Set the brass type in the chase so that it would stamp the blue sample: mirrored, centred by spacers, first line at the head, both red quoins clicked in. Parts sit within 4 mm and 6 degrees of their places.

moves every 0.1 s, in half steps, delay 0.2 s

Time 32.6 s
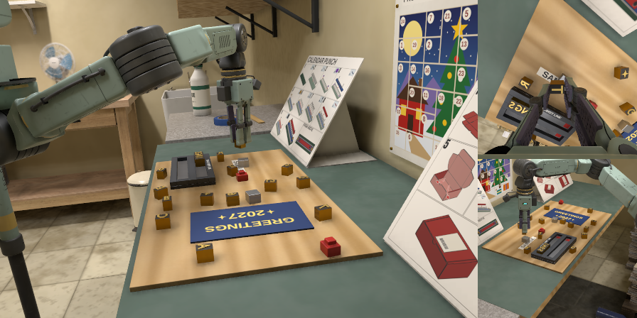C517 R495554499501600500573499431025e463501417

R425506469502412514500
R438508475501428514500
R459510485500454512500
R474512492498472513500
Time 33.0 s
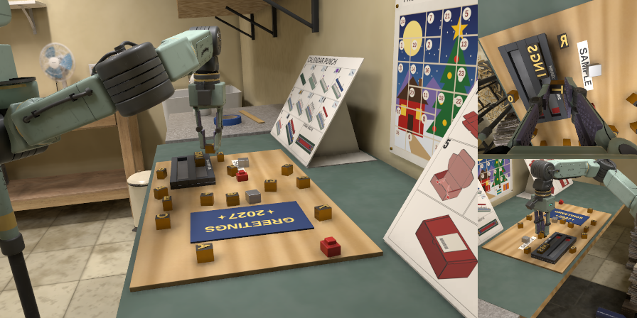C517 R477555492495600501600505495025e461507405

R488520500
R496530509501496504500
R497522509
hold
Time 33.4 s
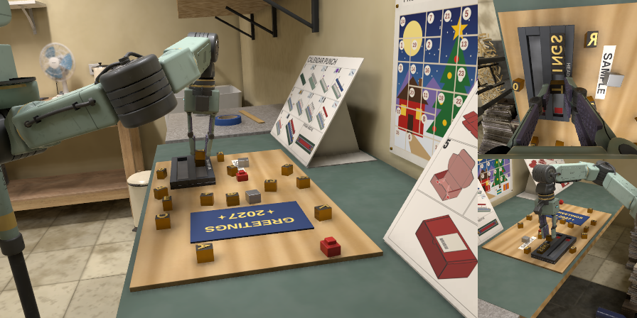C517 R472557491488599498598512513025e461511405

hold
hold
R500500502
R499504504
R499506504
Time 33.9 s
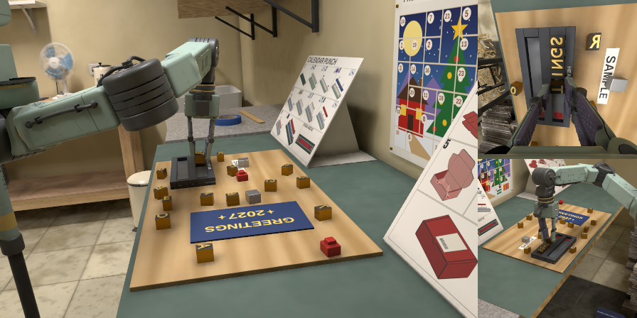C517 R472560492488599499598512514025e462513405

R501508504
R501510504499500496500
R496510503500500490500
R496510501503500483500
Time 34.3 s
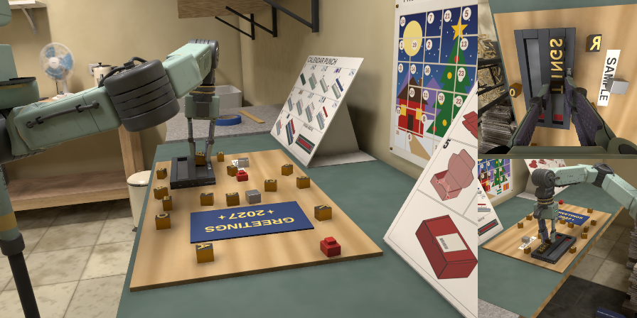C517 R472562493488599499598512514025e462513406

R496508499503500483500
R498506498502500489500
hold
hold
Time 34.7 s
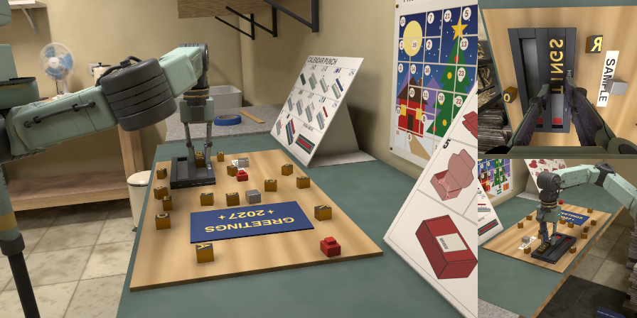C517 R471564493498600500599502514025e461512404

R498500500500500500500
hold
hold
R500500500
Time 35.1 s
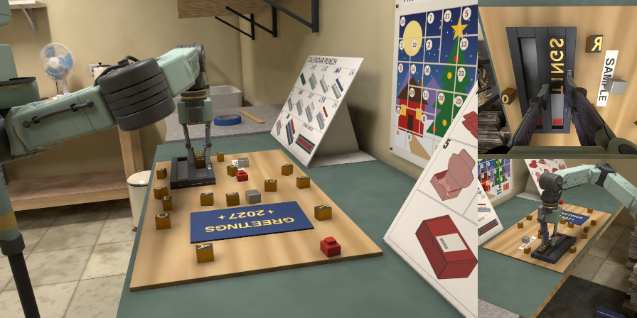C517 R471564493500600500599500514025e461512403

R500500500500500500510
R500500500500500500506
hold
hold
